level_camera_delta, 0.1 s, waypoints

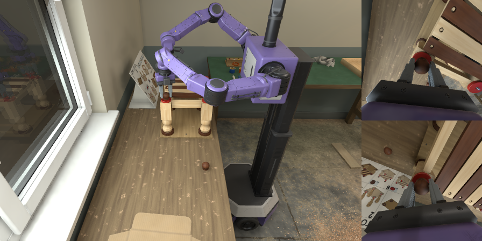R -76 630 1339, 0 100 0, 54 0 -84, 37. L -81 629 1080, 0 100 0, 96 0 28, 37. Base. Camera 897, 0 60 80, 100 0 0

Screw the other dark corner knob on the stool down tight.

R500500500500497500511 L500499500500497500511 B500500501
